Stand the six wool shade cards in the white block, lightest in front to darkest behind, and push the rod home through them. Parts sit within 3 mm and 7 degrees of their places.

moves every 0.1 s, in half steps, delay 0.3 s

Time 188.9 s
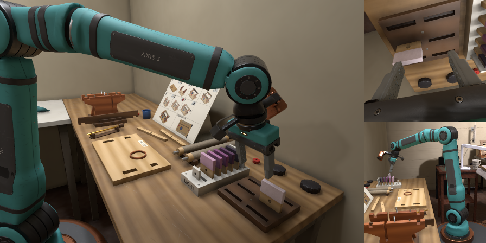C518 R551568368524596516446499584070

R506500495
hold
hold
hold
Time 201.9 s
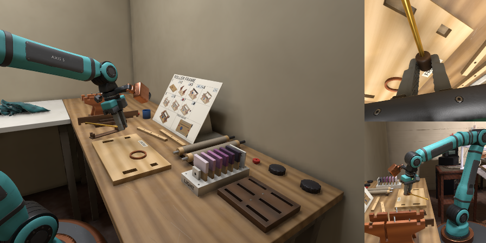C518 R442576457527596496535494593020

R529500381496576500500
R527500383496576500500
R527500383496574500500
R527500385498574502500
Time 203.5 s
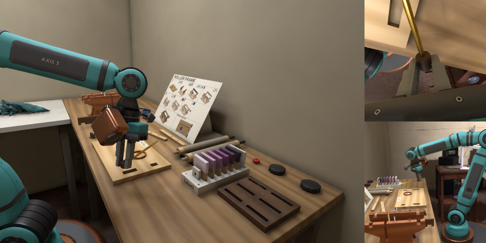C518 R461576381487597478586499449020

R532534433498554502500
R528544461498534502500
R522544482
R514530495
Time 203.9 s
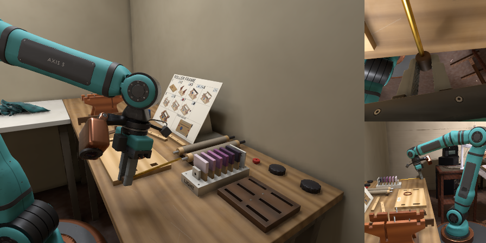C518 R467579366478596484560500420020

hold
hold
hold
hold
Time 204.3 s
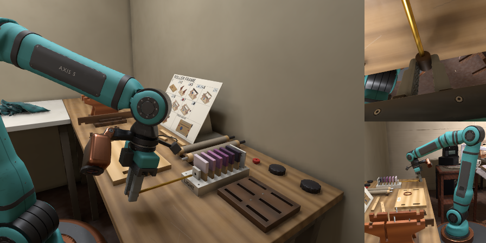C518 R470585364476596485553500415020

hold
R498498502
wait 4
R498498504
R501498508
R505498510
R507498509
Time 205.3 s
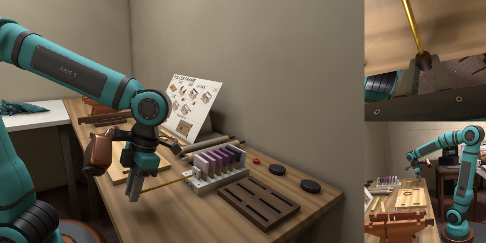C518 R470585364477596485554500416020

R509498507
R511498507
R511498507
R511498507
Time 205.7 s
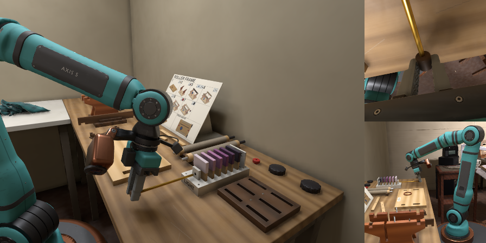C518 R471585366476596485554500416020

R511496509
R511496507
R507496505
hold
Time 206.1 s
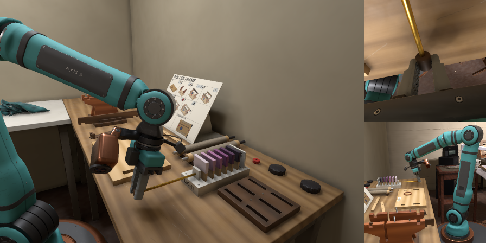C518 R473585367476596485553500415020

hold
R498498500
hold
hold
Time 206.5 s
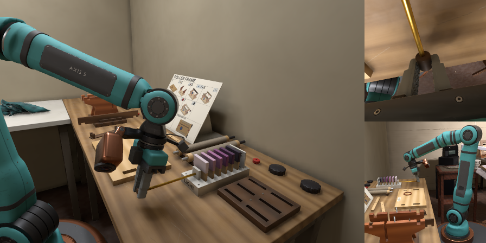C518 R474585367476596485553500415020

R513498509
R528498519
R547498530
R558500537
R566498540502498498500
R568498542
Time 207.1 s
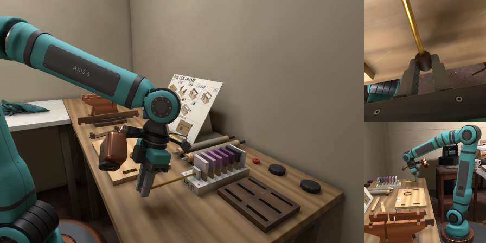C518 R478585370476596485553500415020

R568498544502498498500
R566498542
R568498544
R566498542
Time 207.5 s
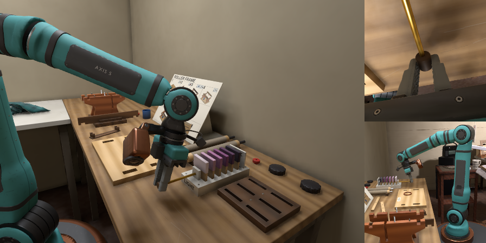C518 R490585377477596485554500416020

R560498539
R551498531502498498500
R536498525
R528498517
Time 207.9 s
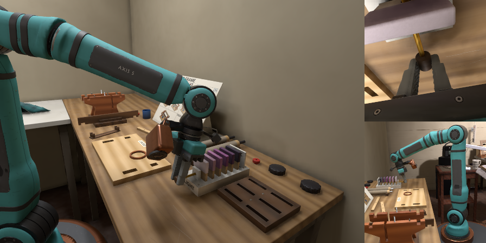C518 R501585384477596485554500416020

R519498512
R515498511500500500500
hold
R505496506
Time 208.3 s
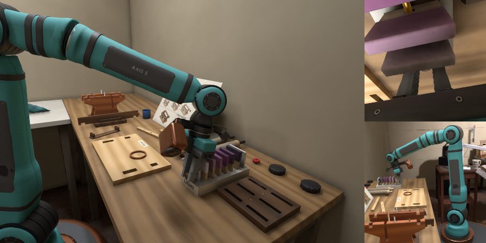C518 R507585387478596486555500416020

hold
hold
R500498502500500498524
R498496500
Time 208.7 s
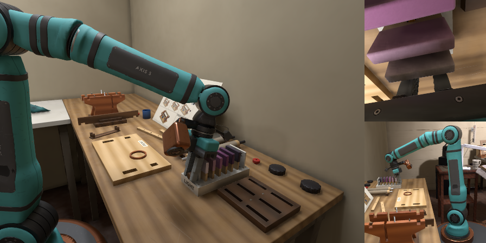C518 R508585388477596485555500416020

R496482498
R489464495500500500537
R481438490
R472420485
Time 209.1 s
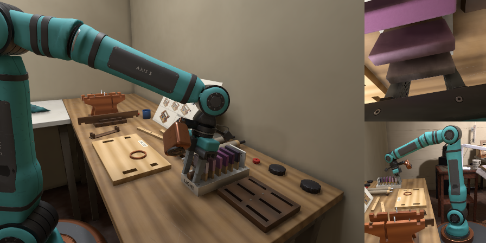C518 R508585388477596485555500416044

R464404479
R457394474
R455396474
R458404476
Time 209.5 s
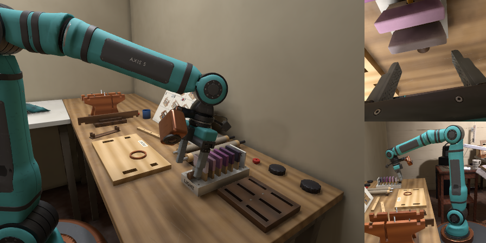C518 R504573386477596485555500416080

R466424481
R475444486500500500500
R485468491
hold
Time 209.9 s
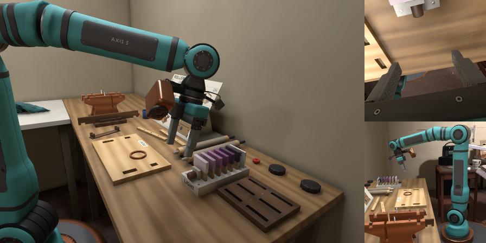C518 R498557382478596485555500416080

hold
hold
hold
hold
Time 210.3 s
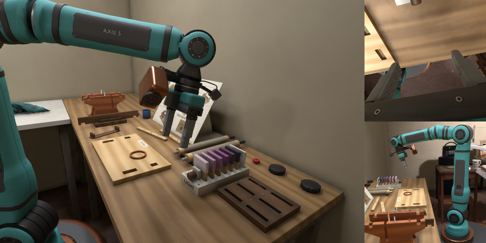C518 R496553380477596485555500416080

hold
hold
hold
hold
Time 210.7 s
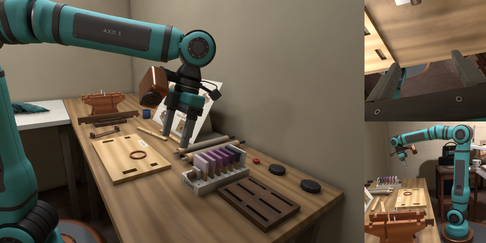C518 R496553380477596485555500416080

hold
hold
hold
hold
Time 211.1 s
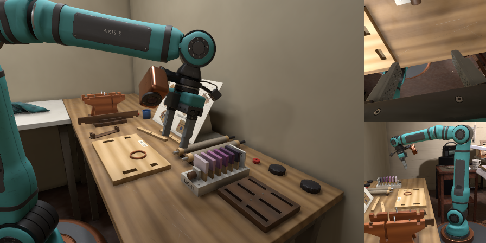C518 R496553380477596485555500416080

hold
hold
hold
hold
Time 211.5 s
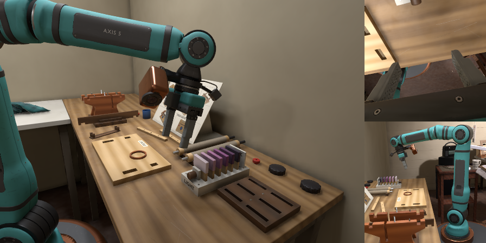C518 R496553380477596485555500416080

hold
hold
hold
hold
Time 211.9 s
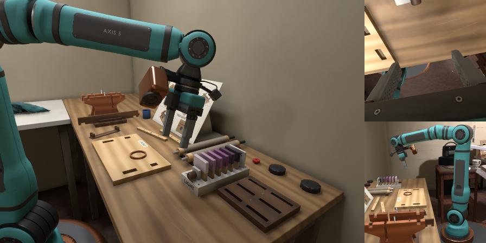C518 R496553380477596485555500416080

done
